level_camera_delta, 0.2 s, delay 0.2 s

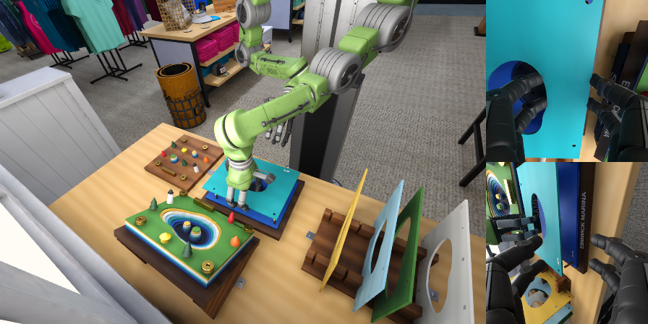R 68 499 591, -37 64 -67, 32 76 56, 61, tips 19 -38 147, 18 38 147, -18 38 147, -18 -38 147. L -43 540 383, 0 100 1, -48 1 -87, 54, tips 18 34 146, 18 -36 146, -18 -32 146, -18 34 146. Base. Camera 622, -7 71 70, 100 10 0

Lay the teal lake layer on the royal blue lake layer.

R501500500500500500501t500500500i500500500m500500500r500500500 L500508500500500501485t500477493i500536488m500532488r500468490 B500500500
